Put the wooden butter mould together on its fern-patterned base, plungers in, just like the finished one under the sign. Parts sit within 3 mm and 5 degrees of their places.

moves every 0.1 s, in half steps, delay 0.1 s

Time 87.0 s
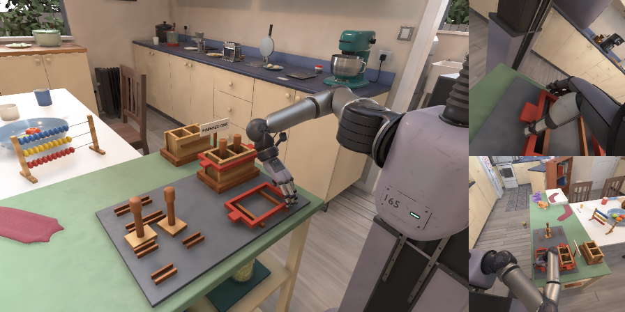C529 R543619414519598510546500411080t513492604i518586605m503586605r490587602e585559460

hold
R501504497500500500500
Rt500506501i500496500m500496500r500495501
Rt500507501m500495500r500494501
Ri500496500
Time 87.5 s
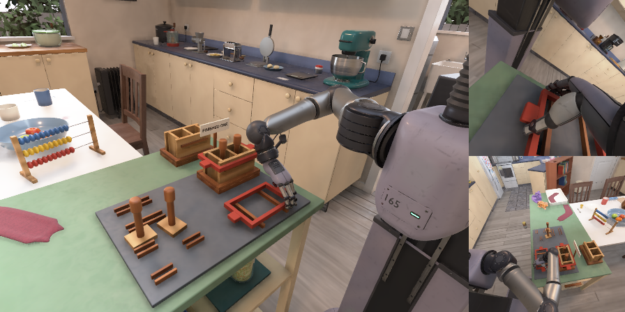C529 R544619413519598508546499411074t513496605i518582606m503583605r490586602e585559460

Rt500499500i500496500m500495500r499498501
Ri500495500m500501500
Rm500501500
Ri500496500
Rt500507501i500498500m500498500
Rt500521502i500491501m500493500r500496501
R499498498t501534500i499484500m500490500r500494501
R499490498502500499500t501535499i499480500m500489500r500493501
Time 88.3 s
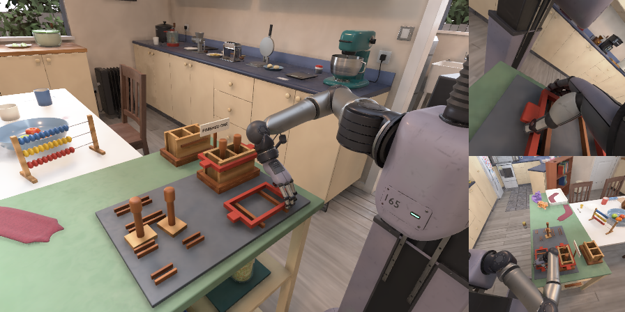C529 R544619413519598508546499411070t513497605i518578605m503582605r490586602e585559460

R499476498500500500500t501534498i499479499m500488499
R501458497
R501444497r500494501
R499434496m501489500
R499434498
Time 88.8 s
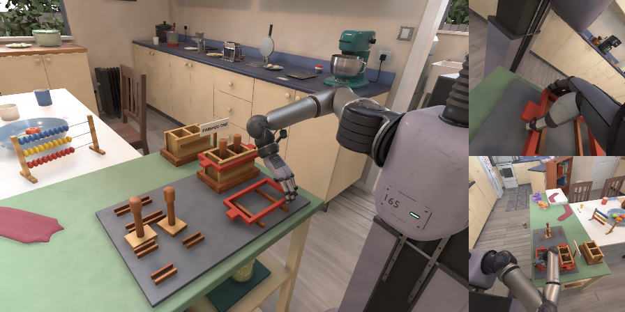C529 R543614413519598508546499411068t514498605i517577605m503581605r490584602e587558460

R499442498
R501456497
R501472497
R501484497
R499492498t499534498
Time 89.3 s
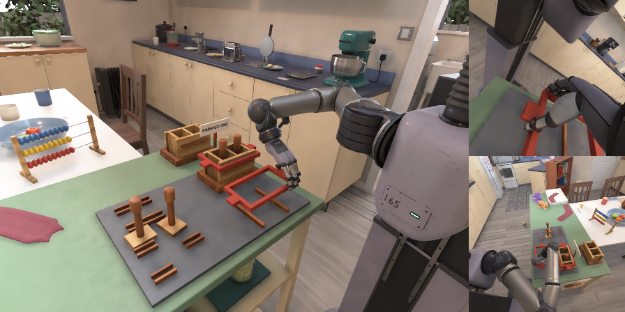C529 R543602413519598508546499411068t514498605i517577605m503581605r490584602e588558460

hold
hold
hold
R501486497
R499470498500502500500t498534498
R496442501500512500500
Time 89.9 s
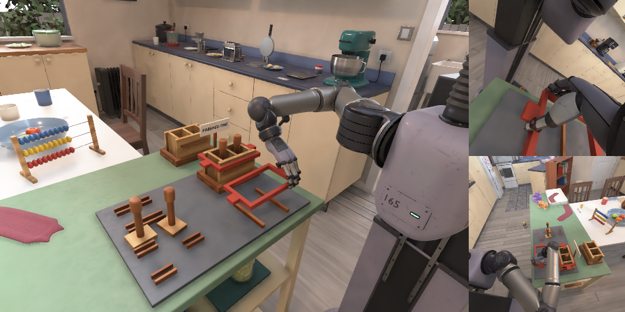C529 R543601413519598508546499411068t514498605i517577605m503581605r490584602e588557460

R492422503500522500500
R487414506500534500500
R484416508500542500500
R479420511500546500500
R472424516499548503500
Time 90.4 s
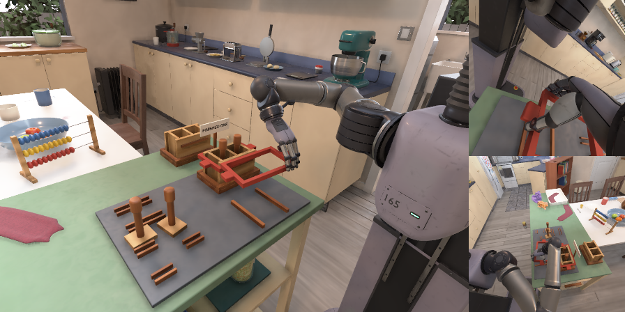C529 R541585415520598504527499404068t513498605i517577605m503581605r490584602e591557460

R465430520499548503500
R460438524501550502500
R454444528500550500500
R447452532500548500500
R441460534500548500500
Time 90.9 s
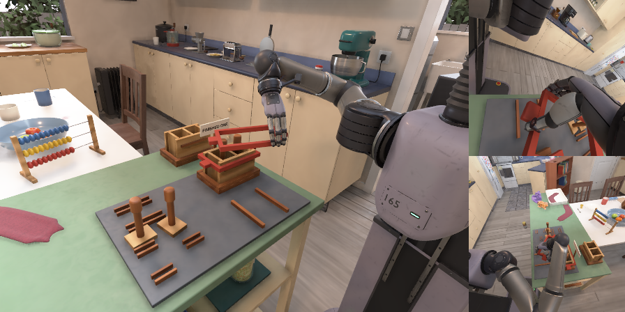C529 R534572419519598498494499400068t513498605i517577605m503581605r490584602e591554459

R438468536501548502500
R436476537501550502500
R434482538501550502500
R433490539501548502500
R433494539501548502500
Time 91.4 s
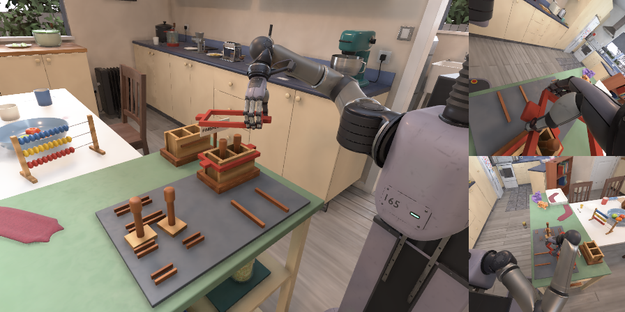C529 R520566428517598491456499410068t513498605i517577605m503581605r490584602e587550460

R434498541501548502500
R434498541502548503500
R433498539502548503500t498533498i501479499r501495501
R433498539501550502500
R433500539501550502500
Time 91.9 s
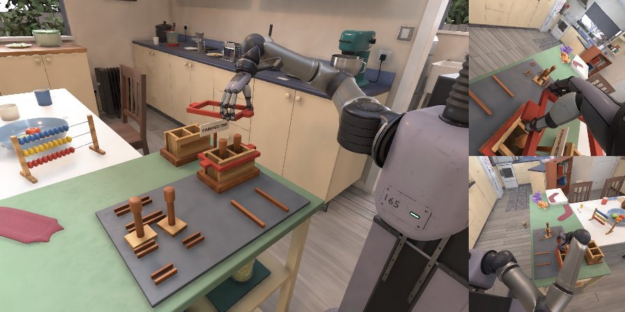C529 R505565437512598486428499431068t512498605i518577606m503581606r490584602e584547460

R433500539503550501500
R433498539503548501500
R433498539503548501500
R433498539501548502500
R434498538501550502500t501533498i499480499m499489499r500495500
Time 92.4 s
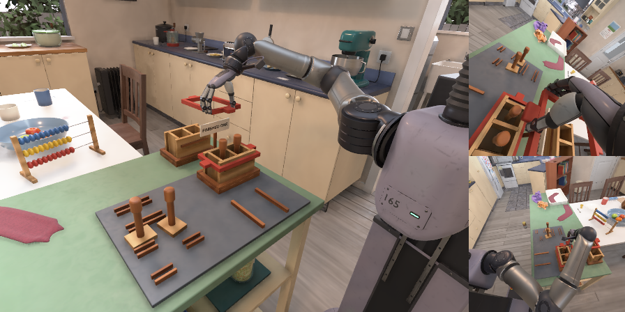C529 R491565446507598483408500461068t511498605i519577606m504581606r491584602e578543460

R434500538503550501500
R434500538503550501500
R433498539503548501500
R433498539503548501500
R433498539503548501500
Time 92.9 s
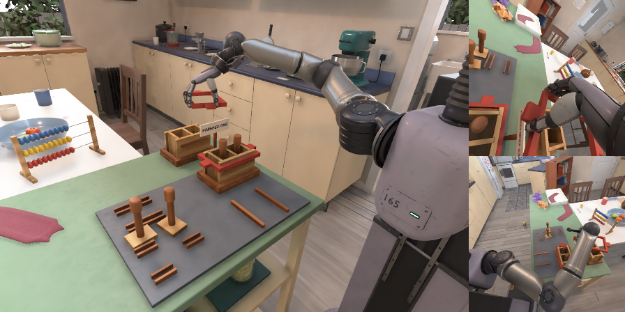C529 R478566454501598482400500493068t512498605i518577605m503581605r490584602e572540460

R434502538503550501500
R434504538503550501500t502533498r500494501
R433508537503550501500
R433512537503548501500
R435518536503548501500
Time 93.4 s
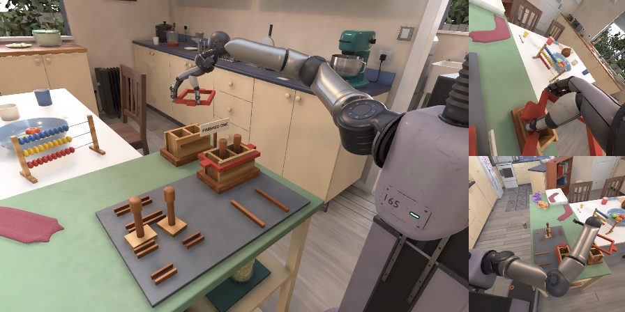C529 R462566463495599484405500532068t514498605i518577605m503580605r490583602e558538457

R439528535503548501500
R444536535503550501500e430542484
R449544531503550501500e433552482
R453552526502550499500t499533498r500496500e435556478
R458560520502550499500e440548475
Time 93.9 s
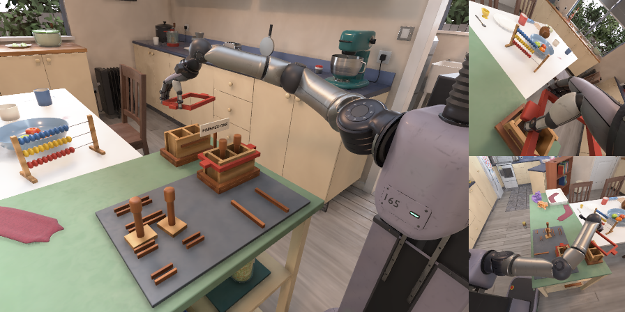C529 R450572471490599487420500560068t514498605i518577605m503580605r490583602e547544454

R467566515502548499500e447540475
R475574509503542501500
R484578508503536501500t498533498m501490500r500494501
R491570504502524499500
R497556502
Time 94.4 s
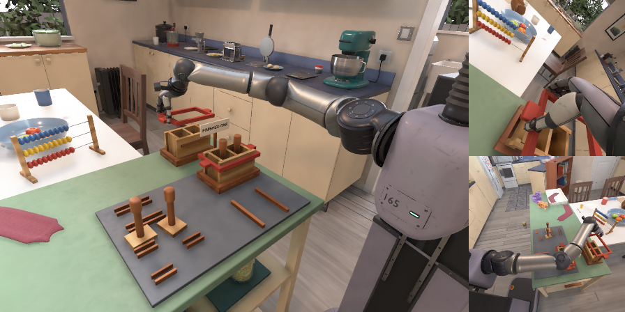C529 R442589475487599492446500584068t514498605i518577605m503580605r490583602e536553449

R500536500
R502520499
hold
hold
hold
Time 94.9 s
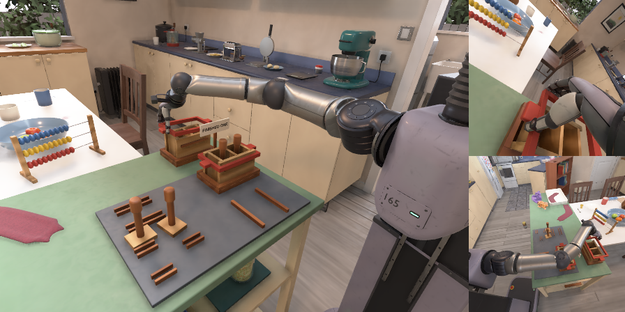C529 R442596475487599492449500586068t513498605i518577605m503580606r490583602e536554449

hold
hold
hold
R503496498
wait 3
R503502498503502498500
R503506498505502497500
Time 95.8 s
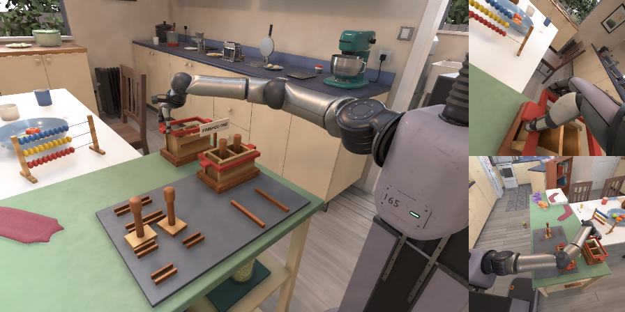C529 R442595475487599492449500586068t513498605i518577605m503580606r490583602e536554449

R503512498505502497500
R502516496503502498500
R501516497
R501516497
R501516497502500499500
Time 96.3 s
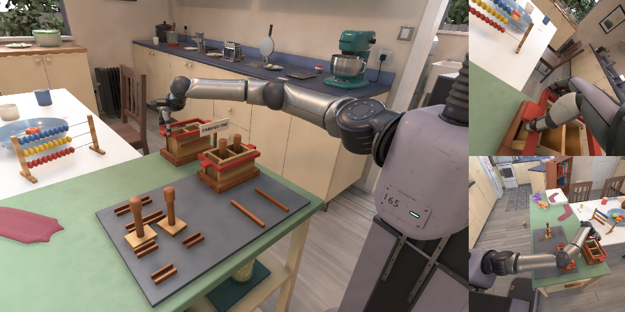C529 R443599475489599495450499586068t513498605i518577605m503580606r490583602e535554448

R501516497503500498500
R501514497
R501510497502500496500
hold
hold
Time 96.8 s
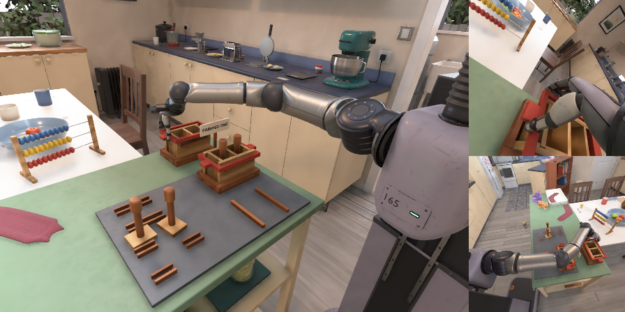C529 R442602475490599496450498586068t513498605i518577605m503580606r490583602e534555448

hold
hold
R501506497
R501516497
R502520499
R502518499
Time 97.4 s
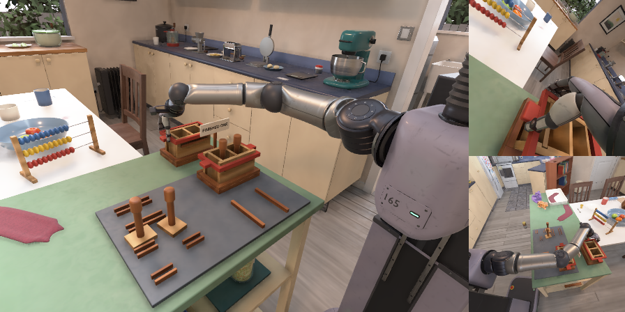C529 R442604475491600496450499586068t513498605i518577605m503580606r490583602e534556447

hold
R501502497501500502500t499525500i500484500m500492500r500496500
Rt499508501i500495500m500497500r500499500
R502496499t500499500i500501500m500501500r500501500
Rt500498500i500502500m500502500r500502500
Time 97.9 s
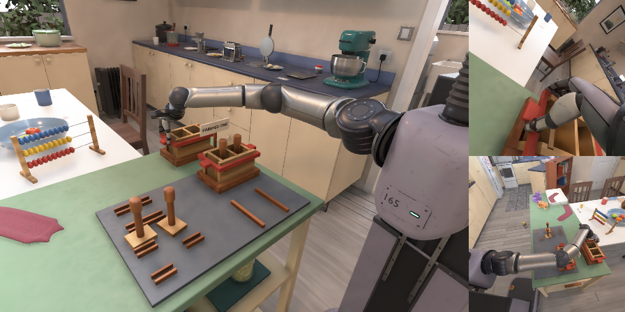C529 R442606475490599497450498586069t513497605i518577605m503581606r490584602e534556447

Rt500498500i500504500m500504500r500503500
Rt500497500i500504500m500505500r500505500
Rt500495499i500509499m500506500
Rt500495498
Rt499497499
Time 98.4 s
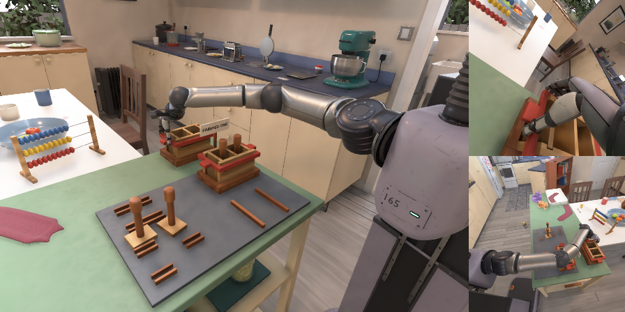C529 R442606475490599497450498586080t513491604i518587605m503588606r490589602e534556447

hold
Rm500501500
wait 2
R501488497
R502476496t500508501i500494501m500496499r500495500
R503454493t500516501i500485501m500489499r500488500
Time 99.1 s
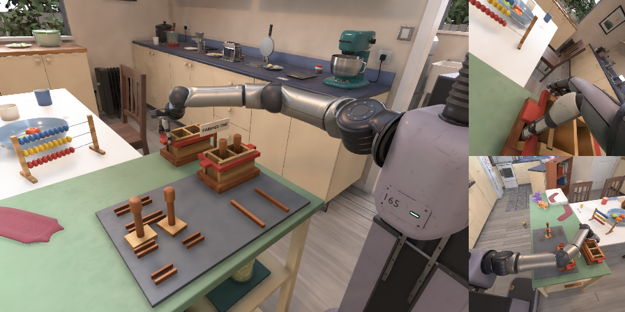C529 R442604475490599497450498586080t512491604i518587605m503588606r490589602e534556447

R506434487501498502500t500515501m500489500r500488500
R511420462499494506500t500512500i500489500m500487500r499488500
R521418434499490510500t500505500i500496500m500488500r499489500
R528430405498488516500t500505500i500495500m500495500r500495500
R535450386498486516500m500496500r500496500
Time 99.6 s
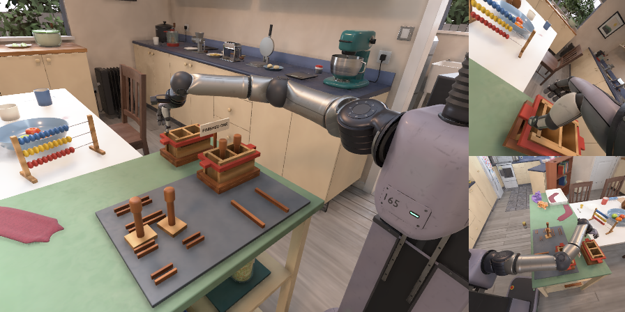C529 R445590466485599496446495584051t513508604i518571606m503571605r489571602e540551451

R535470374497484517500t500505500i500498500m500501500
R537484370497482514500t500501500i500499500m500498500
R536492369496482512500t500504500i500498500r500499500
R536496369494482509500t500499500i500499500
R536500369493482507500
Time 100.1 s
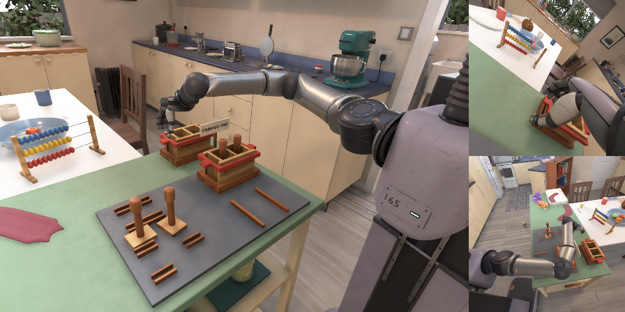C529 R452585439476597492437491577044t513512605i518568605m503569605r489569602e547547455

R535500367492482505500
R535500367492482503500
R534500370493484500500
R534500370492484498500
R533500371492484498500
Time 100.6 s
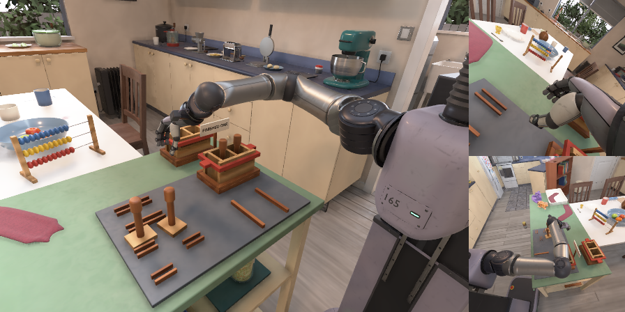C529 R459586412475595484428493569046t512510604i518568605m503569605r489569602e544549453

R532502374491482497500
R529502380491484497500
R526504394491486497500
R523508411492490496500
R518512436
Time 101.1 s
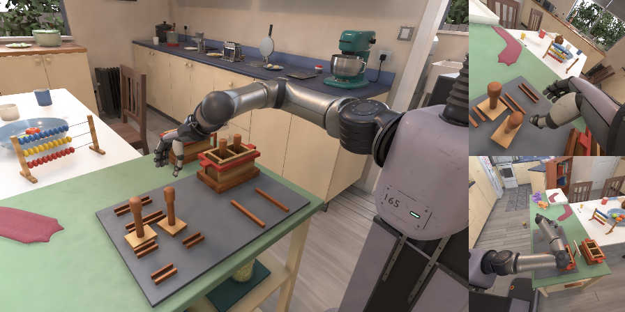C529 R465586389479595476421498562046t512510604i518568605m503569605r489569602e536553449

R514514455
R508512476
R504510488
hold
hold
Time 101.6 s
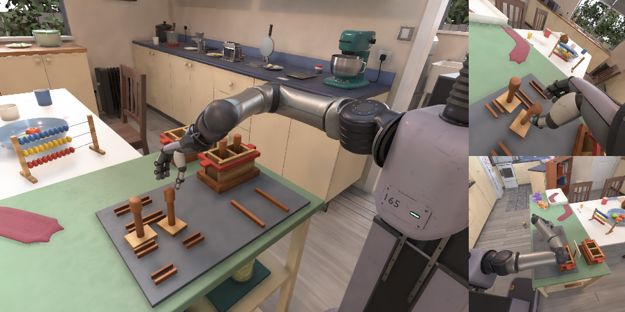C529 R467589382481595474420500561046t512510604i518568605m503569605r489569602e531555445

R502500499
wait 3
R501508497
R499520496
R499534496499498503500
R501542497t500504500i500496500m500496500r500496500
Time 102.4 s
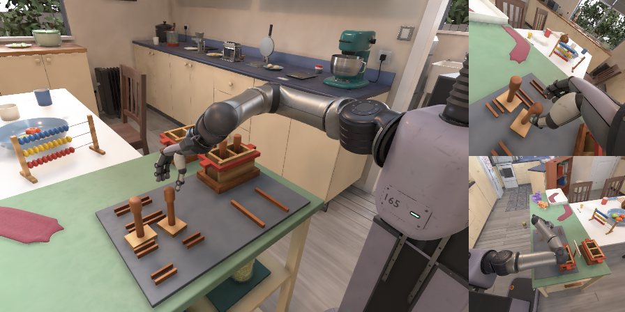C529 R467591382481595474420500560046t512510604i518568605m503569605r489569602e531556445

R501536497t500505500i500495500m500495500r500495500
R502528499500500500500i500495500m500495500r500495500
Rt500504500i500496500m500495500r500496500
R502506499t500502500i500498500m500499500r500497500
Rt500502500m500498500
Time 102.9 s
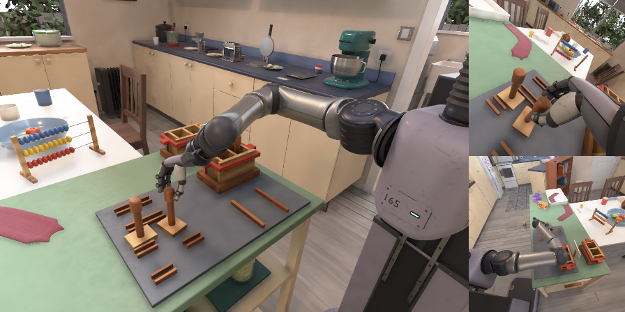C529 R466598381480594474420500560036t513515605i518563606m503564605r489564602e531556445

Rt500502500i500498500r500493500
Rt500503500i500496500m500497500r500497500
Rt500505500i500494500m500495500r500495500
Rt500505500i500494500m500495500r500495500
Rt500505500i500494500m500495500
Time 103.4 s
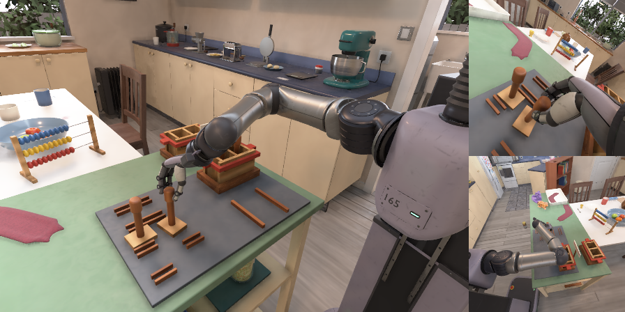C529 R466598382480594474420500560026t513519605i518557606m503559605r489558602e531556445

Rt500505500i500494500m500495500r500495500
Rt500499500i500499500m500495500r500495500
Rt500501500i500497500m500499500r500495500
Rt500504499i500497499
hold
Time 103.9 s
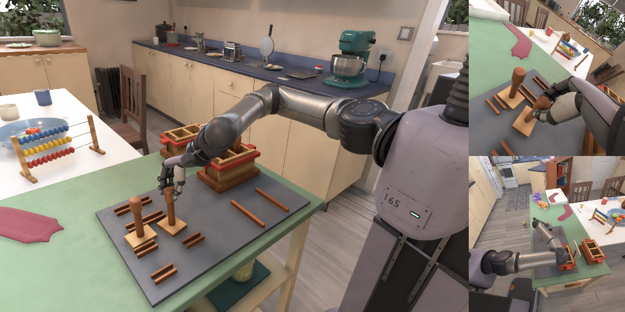C529 R466598382480594474420500560022t513520605i518554606m503555606r489550602e531556445

hold
R502490499
R502476499
R500452500
R500428507
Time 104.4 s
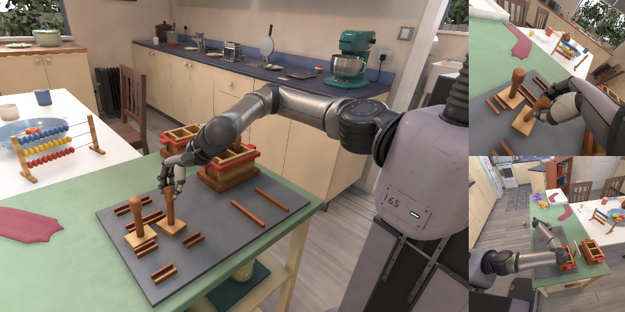C529 R467596382480594474420500560021t512521605i518554606m503556606r489549602e531556445

R499404524500502500500
R496390548500506500500
R494398578500508500500
R492416601500508500500
R491440621500508500500
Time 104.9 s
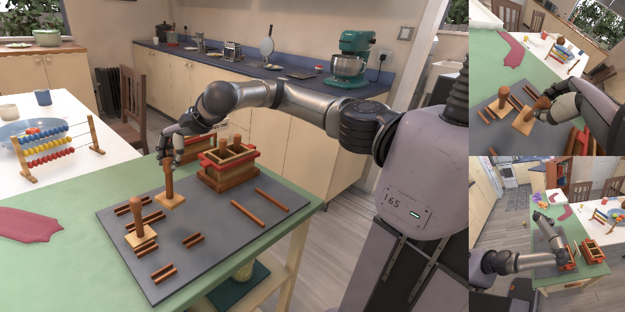C529 R465576391479594474422500563021t512521605i518554606m503556606r489549602e537552449

R489460632500506500500
R487478637500508500500e576480536
R486488639501508502500
R487494640503508501500
R487496640503508501500
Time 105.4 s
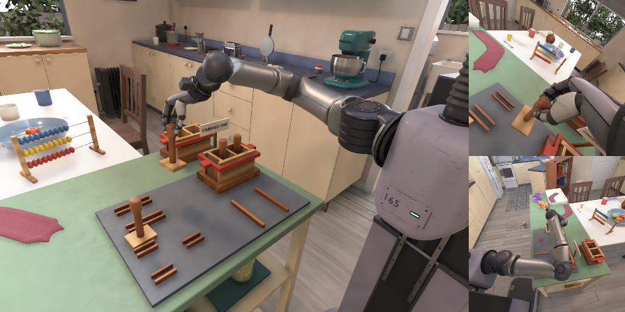C529 R462570419478594475425500567021t512521605i518554606m503556606r489549602e552548457

R487498640500508500500
R485498641500508500500
R485500641500508500500
R487500640501508502500
R487500637503508501500
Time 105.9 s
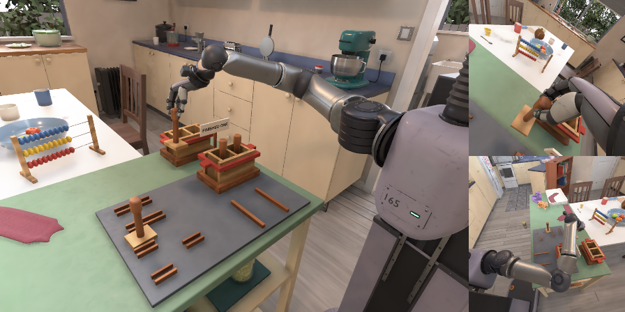C529 R459570446477594476429500570021t512521605i518554606m503556606r489549602e557548458

R489502632503508501500
R489504618t502504499m500499499
R490508598500506500500
R494510571
R496514548
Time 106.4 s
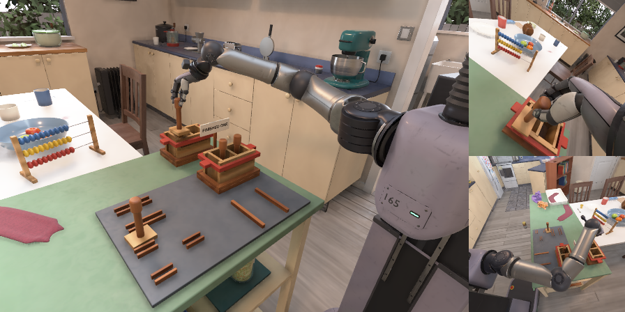C529 R456571475476594478432500574021t513521605i518554606m503555605r489549602e555549458

R498512525
R499510510
hold
Rt499503500
hold
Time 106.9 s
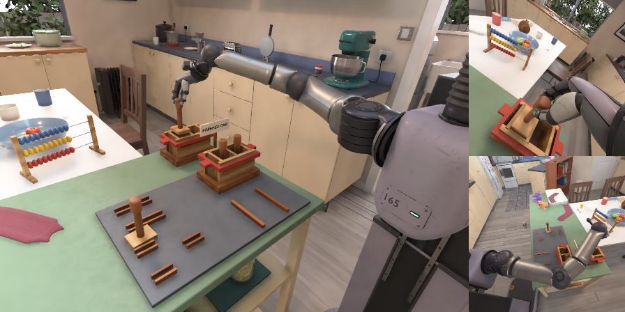C529 R455573480476594478433500574021t514521604i518554606m503555605r489549602e555549458

hold
R501502497503498501500
R501504494506496501500
R501506494
R501508494504498499500
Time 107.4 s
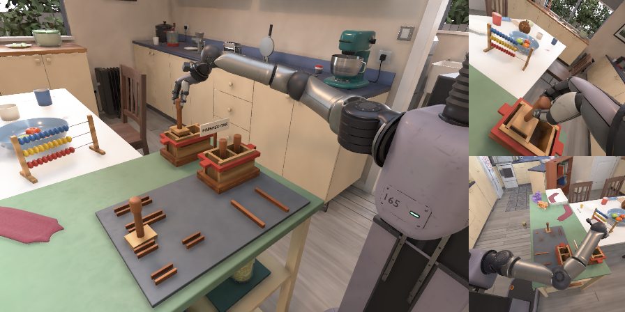C529 R455574480476595479432499573021t512521605i518554606m503555605r489549602e555549458

R501508497
R501510497
R501512497
R501514497
R501510497
